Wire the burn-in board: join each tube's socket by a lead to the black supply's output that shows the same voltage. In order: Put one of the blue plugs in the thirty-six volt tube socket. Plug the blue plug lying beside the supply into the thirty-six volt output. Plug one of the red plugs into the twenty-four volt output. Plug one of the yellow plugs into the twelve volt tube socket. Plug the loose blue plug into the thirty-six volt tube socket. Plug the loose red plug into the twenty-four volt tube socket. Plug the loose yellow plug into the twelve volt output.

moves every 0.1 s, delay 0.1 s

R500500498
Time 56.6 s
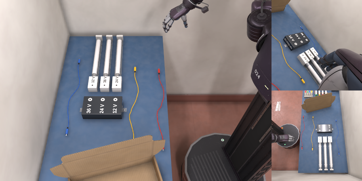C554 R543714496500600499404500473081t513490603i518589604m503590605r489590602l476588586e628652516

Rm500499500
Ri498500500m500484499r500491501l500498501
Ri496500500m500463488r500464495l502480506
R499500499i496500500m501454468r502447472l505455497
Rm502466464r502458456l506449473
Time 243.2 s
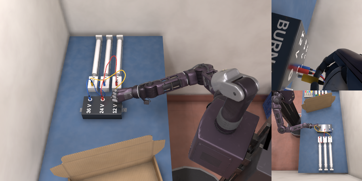C554 R468778448432545557430481431002t514527591i516546592m505538553r491536547l481536543e577750455

hold
R500502500500500498500
R500504501500500497500
R500506501
R500507500
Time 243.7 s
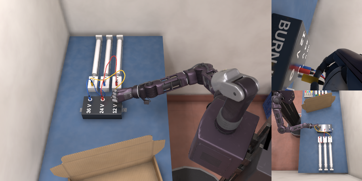C554 R468779448433547557430483431002t514527591i516546592m505538553r491536547l481536543e577749455

R500507498
R500507499
R500504499
R500503499t502511495i501490494
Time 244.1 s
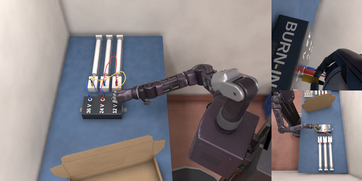C554 R468781448433547557430483431002t513528591i516546592m505538553r491536547l481536543e577751454

R500502499500500499500t503512494i502489493
Rt503514493i501487491
Rt503515492i501486490
Rt504517491i503484489
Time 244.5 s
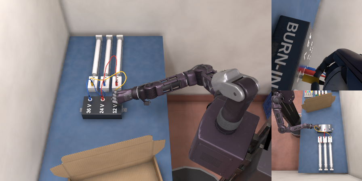C554 R468782448433547557429483431002t512528591i516546592m505538553r491536547l481536543e576750455

Rt504519490i503483488
Rt505520488i504482486
R500503500499500501500t506526482i506477480
R500505500498500502500i506477479
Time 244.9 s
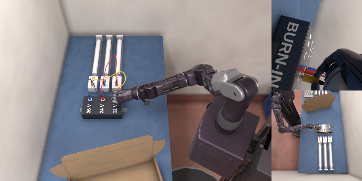C554 R468782448433547557430483431001t512528591i516546592m505538553r491536547l481536543e577751454

R500506500497500502500
R500508499
R500508499t507526481i506476479
R500509499
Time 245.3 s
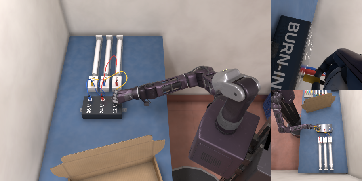C554 R468783448432547556430480431000t511529590i515546592m505538553r491536547l481536543e577753453

R500509500
hold
hold
hold
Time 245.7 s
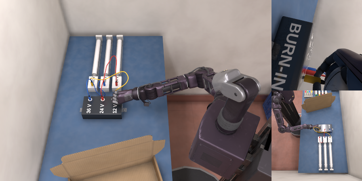C554 R468783448431547556430479431000t510530590i515547592m505538553r491536547l481536543e577753453

R500507500
hold
R500508500500500500500
R501509501499500501500
R501510501498500501500
R501511501
